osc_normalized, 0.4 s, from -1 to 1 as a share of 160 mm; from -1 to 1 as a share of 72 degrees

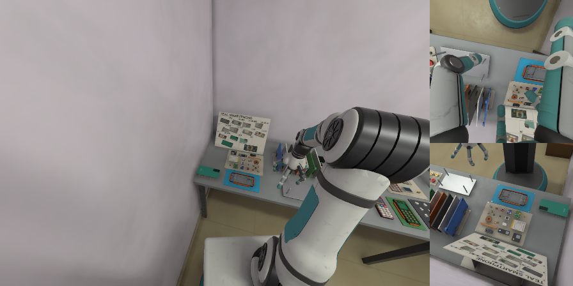R 464 -223 247, 0 -1 -100, 87 49 0, 109, tips 0 -67 147, 113 -37 129, 36 49 147, -36 49 147, -113 -37 129. Base. Camera 24 183 900, 73 -2 -69, -3 -100 0

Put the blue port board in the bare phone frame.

[0.241, 0.305, 0.000, 0.002, 0.001, -0.523, 0.01, 0.000, 0.064, -0.006, 0.000, 0.000, 0.000, -0.049, -0.066, -0.019, 0.049, -0.066, -0.019, 0.000, 0.000, 0.000, 0.000, 0.000, 0.000]
